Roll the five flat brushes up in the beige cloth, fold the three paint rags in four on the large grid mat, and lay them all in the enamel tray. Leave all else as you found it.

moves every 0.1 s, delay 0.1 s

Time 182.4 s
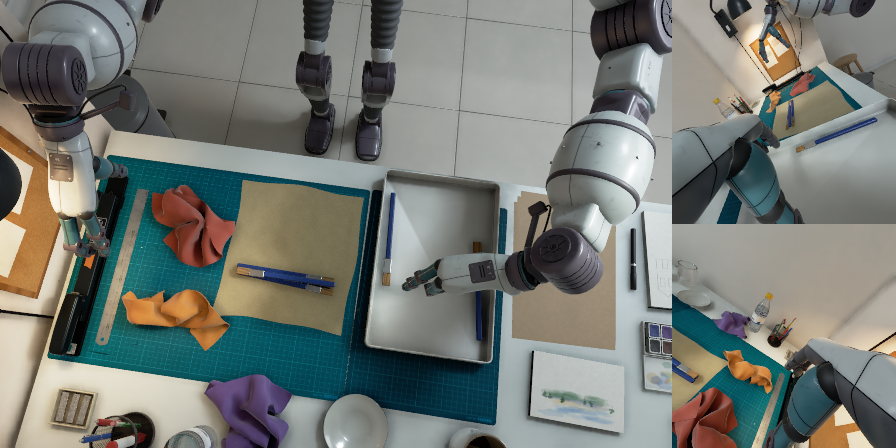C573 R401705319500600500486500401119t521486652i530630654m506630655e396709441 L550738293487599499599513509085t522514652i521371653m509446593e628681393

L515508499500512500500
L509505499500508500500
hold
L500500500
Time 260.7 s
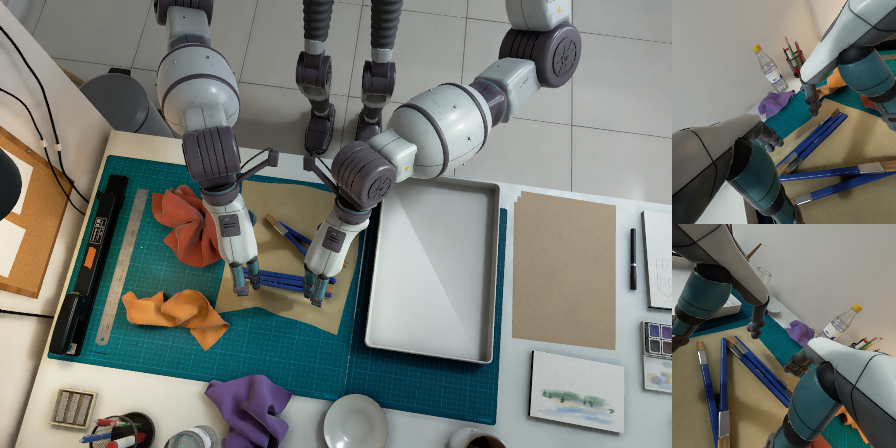C573 R456746310500600500510500400119t521486651i530624655m505630654e418720441 L493744304500600500539500592119t521514652i530372654m506370655e596704396

hold
hold
hold
hold
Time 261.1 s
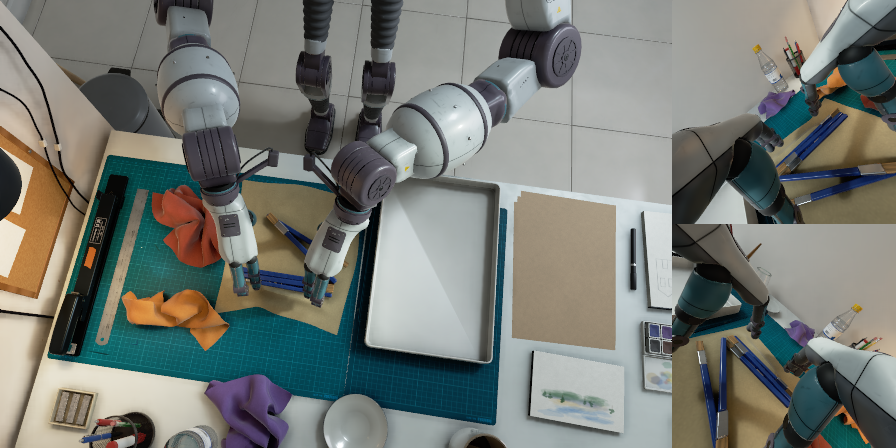C573 R456746310500600500510500400119t521486651i530624655m505630654e418720441 L493744304500600500539500592119t521514652i530372654m506370655e596704396

hold
hold
hold
hold
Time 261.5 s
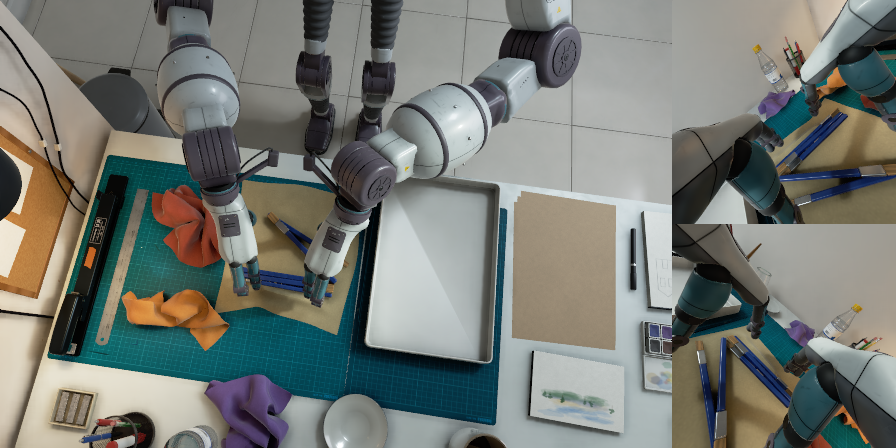C573 R456746310500600500510500400119t521486651i530624655m505630654e418720441 L493744304500600500539500592119t521514652i530372654m506370655e596704396

hold
hold
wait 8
R508500508498500500500 L505500498
R517500516496499500500 L509500496e508496498
